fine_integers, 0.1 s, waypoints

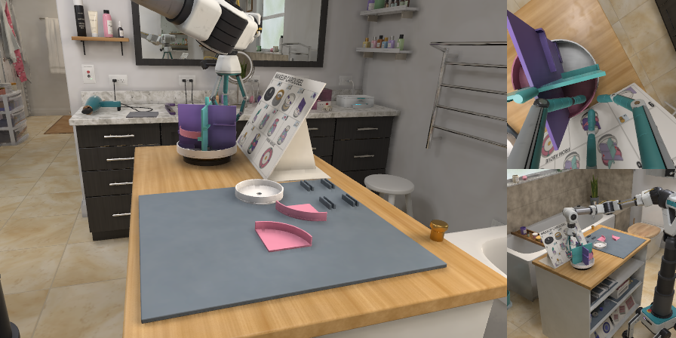R 664 -396 991, 3 0 -100, 78 -63 2, 26, tips 0 -19 199, 17 10 200, -17 10 199. Base. Camera -497 -625 1219, 94 11 -32, 13 -99 3
66424,-39599,99118,28268,13443,447,2562,0,-1929,19946,1660,971,19960,-1653,959,19946,0,0,0

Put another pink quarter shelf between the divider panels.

65120,-40330,105905,28278,13435,430,2528,0,-1992,19905,1735,986,19969,-1687,977,19946,-12,8,1
